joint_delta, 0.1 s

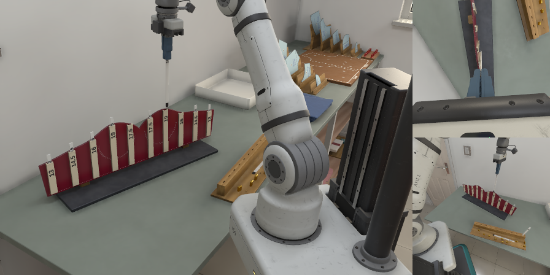R joints 73 32 67 0 81 -100, 239 -589 399, 1 0 -100, -45 89 0, 1. Torso joints 532. Base. Camera 461 682 768, -25 -85 -46, -97 26 4

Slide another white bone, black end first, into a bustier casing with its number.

R500511487500502499499 B500500500
